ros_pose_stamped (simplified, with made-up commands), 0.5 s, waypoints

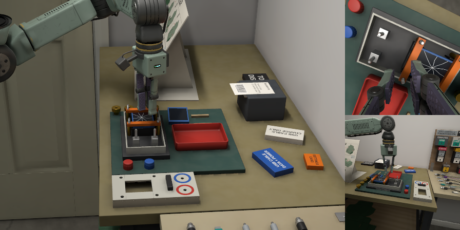R 518 -370 117, 0 -1 -100, 0 100 -1, 22. Camera -84 -1502 767, 45 76 -47, 87 -50 2
pose: {position: {x: 0.5176, y: -0.3696, z: 0.1168}, orientation: {x: 0.002, y: 1.000, z: -0.006, w: 0.001}}
gripper: {position: 0.0223}

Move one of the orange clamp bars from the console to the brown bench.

pose: {position: {x: 0.5403, y: -0.2850, z: 0.1054}, orientation: {x: 0.204, y: 0.979, z: 0.002, w: -0.001}}
